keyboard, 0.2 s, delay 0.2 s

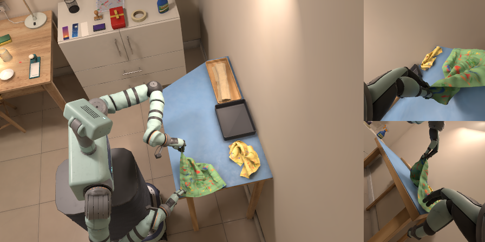R -155 1617 541, 34 86 37, 58 -51 63, 63, tips 13 1 105, 18 77 105, 3 77 105. L -133 1493 746, 13 99 2, -97 14 -19, 0, tips 14 -34 106, 19 -45 106, 3 -39 106. Base. Camera 1616, -7 85 52, 100 9 0

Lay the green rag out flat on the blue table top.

R> f4 L> a1 f2 s2
